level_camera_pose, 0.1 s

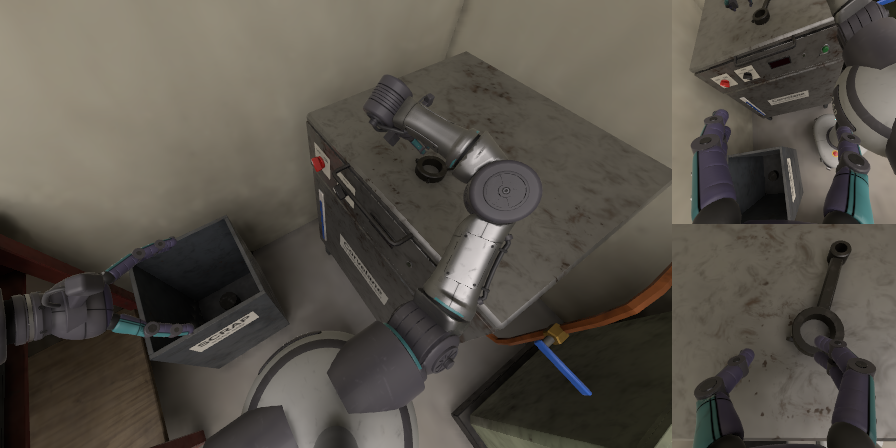R 173 398 456, 52 78 36, 57 1 -82, 49, tips 0 -30 96, 8 30 97, -8 30 97. L -181 287 93, 58 67 46, 34 31 -89, 83, tips 0 50 96, 8 -49 97, -8 -49 97. Camera 1391, 0 85 52, 100 0 0
R543599364552578536557501418049t500500500i500500500m500500500 L455572273558567546534531411083t500500500i500500500m500500500

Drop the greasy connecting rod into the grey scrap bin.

R555598364555579527544500410049
